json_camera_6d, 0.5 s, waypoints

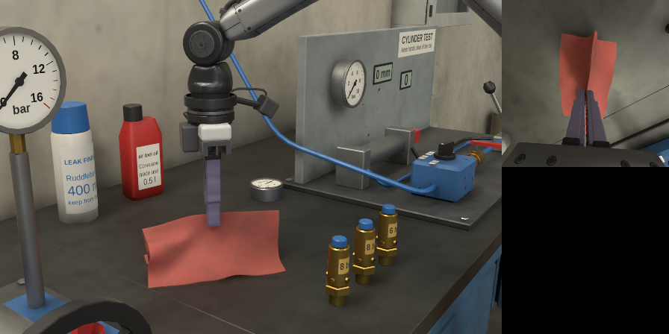R -54 69 796, 0 96 28, 25 27 -93, 2. Camera 361, 0 -96 -28
{"arm": {"position": [-0.054, 0.069, 0.796], "rotation": [0.968, -0.068, 0.241, 0.250, 0.273, -0.929], "gripper": 0.002}}

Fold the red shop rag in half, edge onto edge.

{"arm": {"position": [-0.060, 0.045, 0.811], "rotation": [0.968, -0.071, 0.240, 0.250, 0.273, -0.929], "gripper": 0.003}}
